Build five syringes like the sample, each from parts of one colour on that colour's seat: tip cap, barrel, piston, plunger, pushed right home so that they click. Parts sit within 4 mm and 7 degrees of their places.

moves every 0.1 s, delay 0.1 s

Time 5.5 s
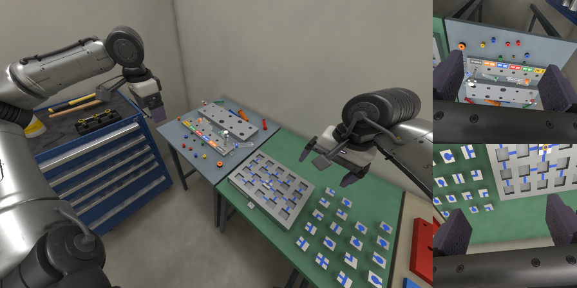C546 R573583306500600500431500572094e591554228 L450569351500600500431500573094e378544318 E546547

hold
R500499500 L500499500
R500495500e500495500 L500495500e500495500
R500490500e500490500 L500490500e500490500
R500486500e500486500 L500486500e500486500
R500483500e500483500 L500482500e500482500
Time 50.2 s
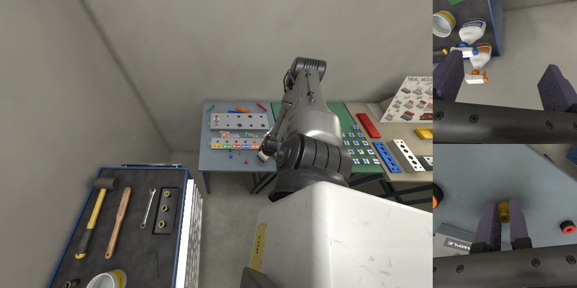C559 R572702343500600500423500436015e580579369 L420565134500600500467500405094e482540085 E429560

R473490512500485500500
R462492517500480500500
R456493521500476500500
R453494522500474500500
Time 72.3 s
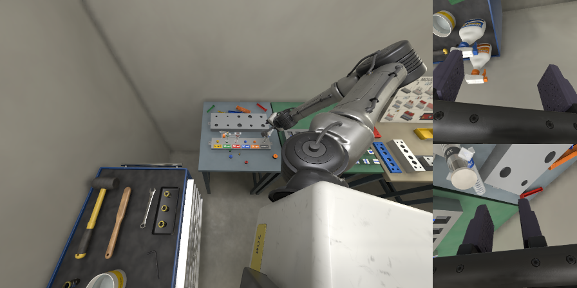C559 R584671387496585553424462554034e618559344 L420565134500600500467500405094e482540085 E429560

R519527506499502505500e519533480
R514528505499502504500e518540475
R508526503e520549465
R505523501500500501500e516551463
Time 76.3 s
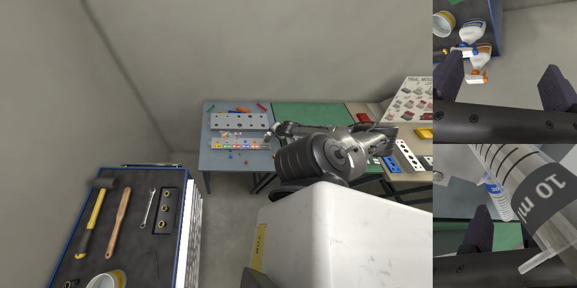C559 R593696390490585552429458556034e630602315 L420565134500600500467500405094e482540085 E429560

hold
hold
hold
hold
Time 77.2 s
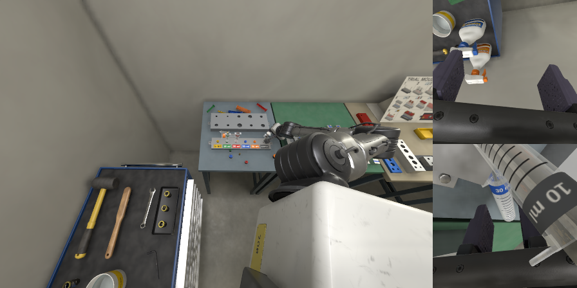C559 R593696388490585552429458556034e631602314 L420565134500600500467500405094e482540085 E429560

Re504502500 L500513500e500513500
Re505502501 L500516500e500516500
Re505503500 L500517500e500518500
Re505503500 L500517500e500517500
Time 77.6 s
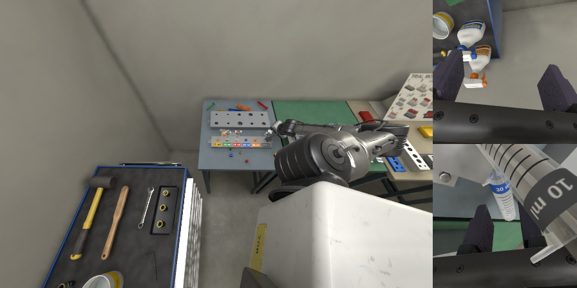C559 R593690388490585552429458556034e633597313 L420565134500600500467500405094e482539085 E429560

R500500500e504503500 L500516500e500515500
Re503503500 L500514500e500513500
Re502502500 L500509500e500510500
L500505500e500506500
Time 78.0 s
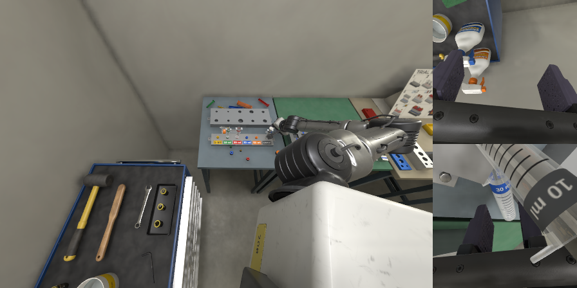C559 R593683388490585552429458556034e634591313 L420565134500600500467500405094e482540085 E429560

hold
hold
R499501501
R499504504500501500500e498501505
R499507506e496501510
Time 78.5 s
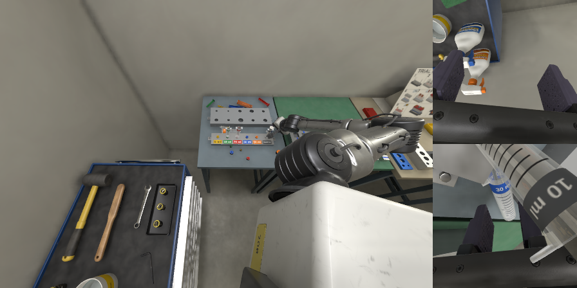C559 R593682388490585552429458556034e635591313 L420565134500600500467500405094e482540085 E429560

R499511505e495503510
R500513501e496506506
R500511499
R501507499500500501500
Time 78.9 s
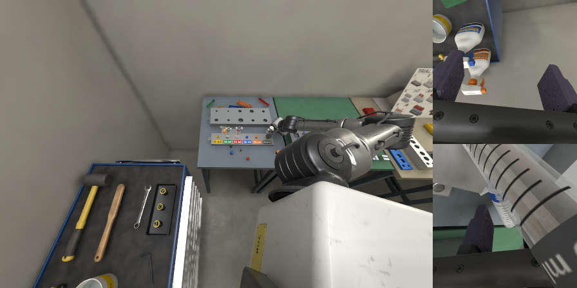C559 R593686390491585552429458557034e633592317 L420565134500600500467500405094e482540085 E429560

R500503500
R501501500
R502500499
R504500498
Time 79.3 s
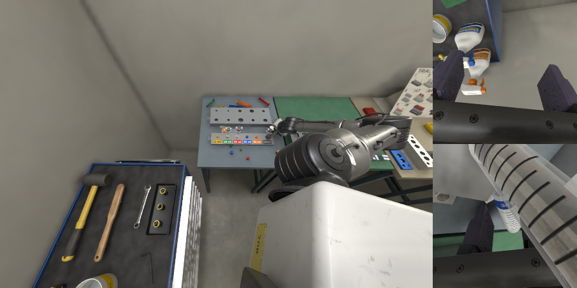C559 R593688390490585552430457557034e633593317 L420565134500600500467500405094e482540085 E429560

R505500496
R506501495
R506501495
R506501494
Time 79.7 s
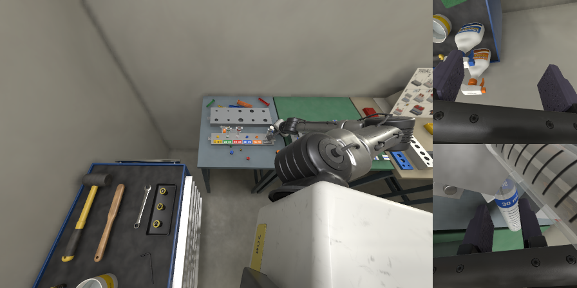C559 R595688389490585552430457557034e633593315 L420565134500600500467500405094e482540085 E429560

R506501495
R505501496
hold
R501500498
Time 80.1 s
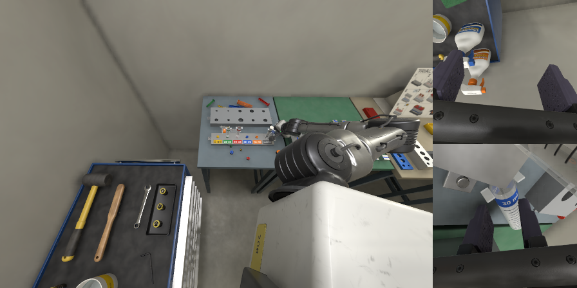C559 R597688387489585552430457557034e634592313 L420565134500600500467500405094e482540085 E429560

R501496499499500499500
R500490500498500498500
R499485502495500493500
R498485502492500489500
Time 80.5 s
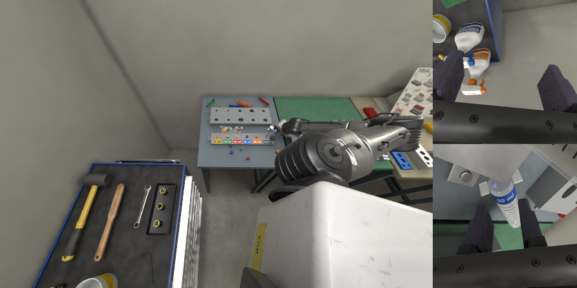C559 R597685387491586551429459557034e635589314 L420565134500600500467500405094e482540086 E429560

R498492502493500491500
R499501501496500495500
R500504499498500497500
R500501499499500499500
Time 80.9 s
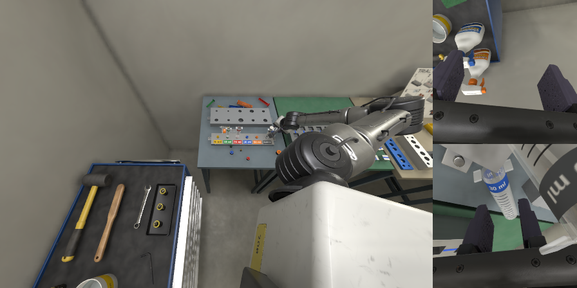C559 R597682387501590543425473560034e632582323 L420565134500600500467500405094e482540085 E429560

hold
hold
R499503500500497500500
R497507501500494500500
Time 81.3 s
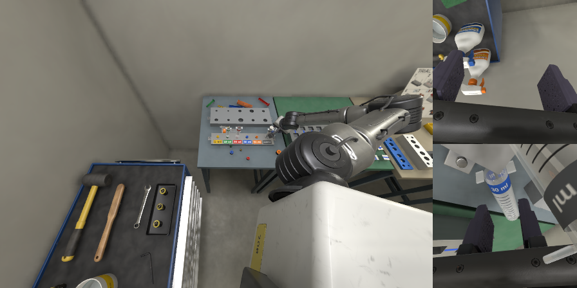C559 R597682387502591542425474561034e632581324 L420565134500600500467500405094e482540085 E429560

R496512503500495500500
R497515503
R497513502
R498508501500500500482
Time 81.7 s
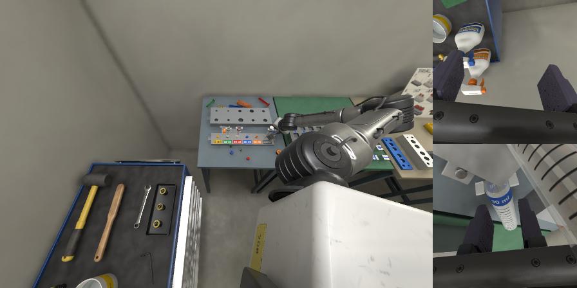C559 R596687388500591542421474556034e630584326 L420565134500600500467500405094e482540085 E429560

R499503500
hold
hold
hold
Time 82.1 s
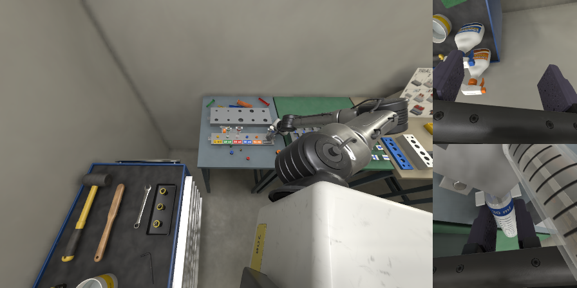C559 R595689388500591542421474556025e630586326 L420565134500600500467500405094e482540085 E429560

hold
hold
Re501503497
Re503509491
R500499500e504512487
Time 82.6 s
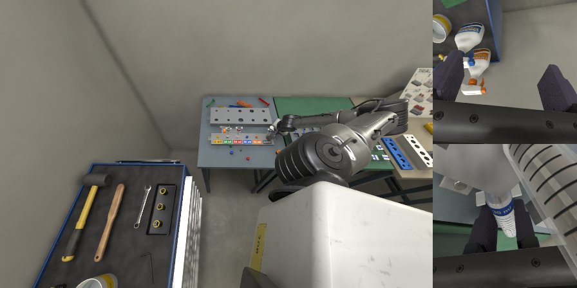C559 R595689388500591542421474556024e630587326 L420565134500600500467500405094e482540085 E429560

R500493500e504503491
R499483500e504489497
R499469500500499500500e506473499
R500457500499498500500e506461500
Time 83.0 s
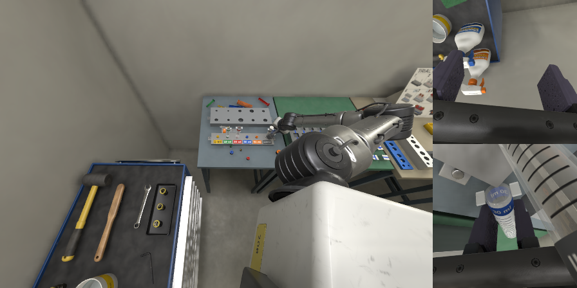C559 R595684388500591542421474556024e632587322 L420565134500600500467500405094e482540085 E429560

R498451499498495501500
R496450499497491501500
R493458498495486502500
R491468496494482502500
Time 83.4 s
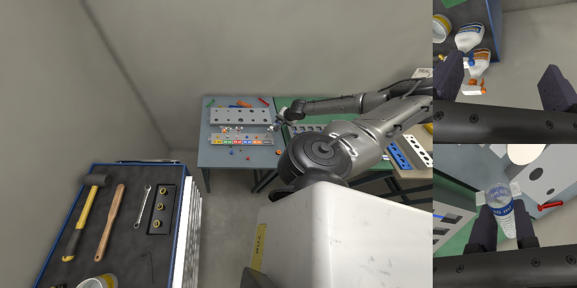C559 R594663387495592538416475549024e633567323 L420565134500600500467500405094e482540085 E429560

R490481496493481502500e475452526
R490491495492481502500e473465527
R491497496493481501500e478478522
R492499496493481500500e494498507
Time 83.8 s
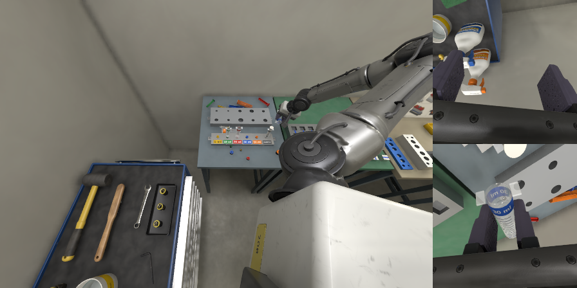C559 R590656385483595525406477526024e623546333 L420565134500600500467500405094e482540085 E429560

R492500494492481500500
R490500493491478500500
R488500492489471498500
R486500491488467496500
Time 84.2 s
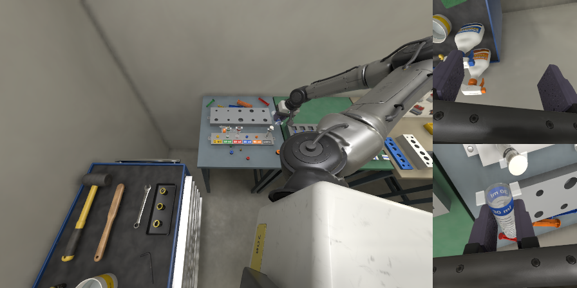C559 R586656383479597507402479498024e624549334 L420565134500600500467500405094e482540085 E429560

R487500491487466495500
R488500492488466493500
R488500492489466492500
R489499492490466491500
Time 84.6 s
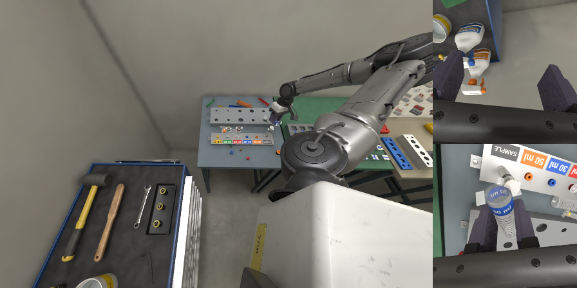C559 R580656379491598480413482453024e620553340 L420565134500600500467500405094e482540085 E429560

R490499493491466490500
R491499494492467488500e477503522
R490499495494467487500
R490499495496467487500
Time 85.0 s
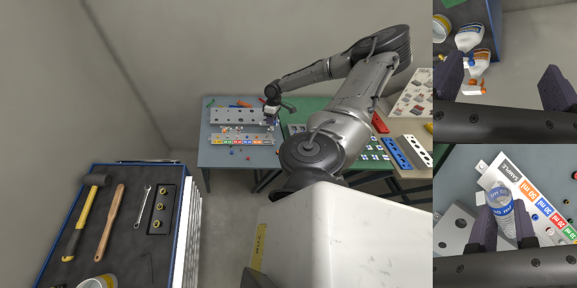C559 R576655376520593470444485418024e610553351 L420565134500600500467500405094e482540085 E429560

R490499496497467487500
R490499497498467486500
R489499498500467486500
R488499499502468486500e482511513
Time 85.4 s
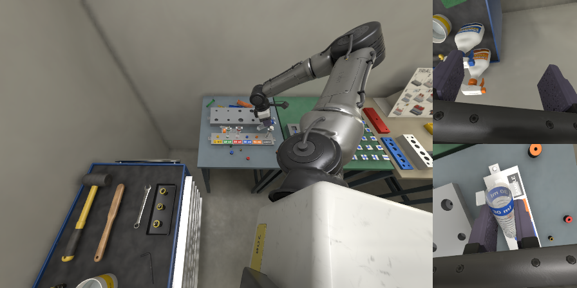C559 R571655375550585484488489401024e600555358 L420565134500600500467500405094e482540085 E429560

R488498499503468487500
R488498499505468487500
R487498500507468488500
R486498500508468489500
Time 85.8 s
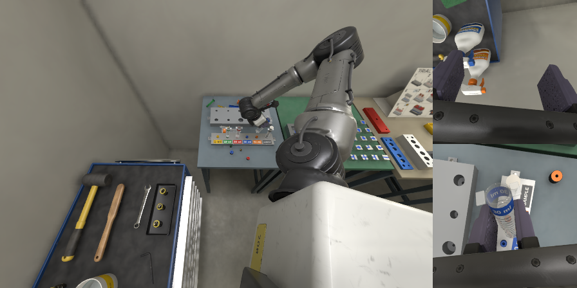C559 R566654374566573518534493406024e592559364 L420565134500600500467500405094e482540085 E429560

R485498500509468489500
R484498500510468491500
R483498500511468492500
R484498499512469493500
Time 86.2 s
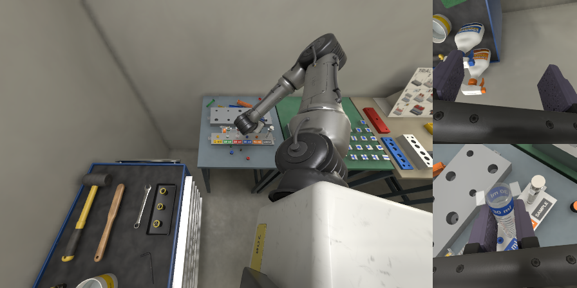C559 R559653374557558558573496432024e585565367 L420565134500600500467500405094e482540085 E429560

R484498499512471495500
R485500499511475497500
R487504499509478498500
R488513499508481499500
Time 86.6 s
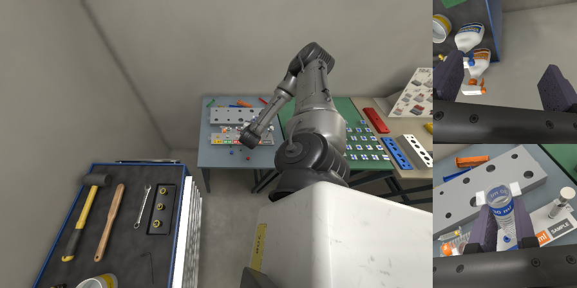C559 R553653374531543585594499466024e580571369 L420565134500600500467500405094e482540085 E429560

R490523498507484500500
R492527498505488500500
R496524499503493500500
R499516501
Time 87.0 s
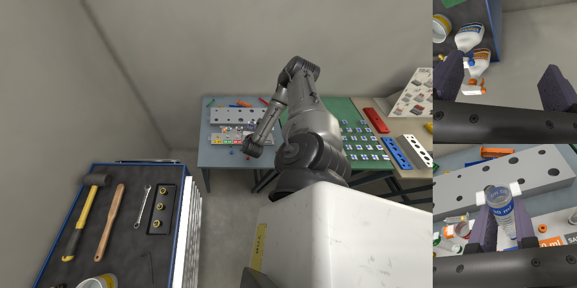C559 R549662373512535593599500487024e575581370 L420565134500600500467500405094e482540085 E429560

R500507501
hold
hold
R500503500501500500500
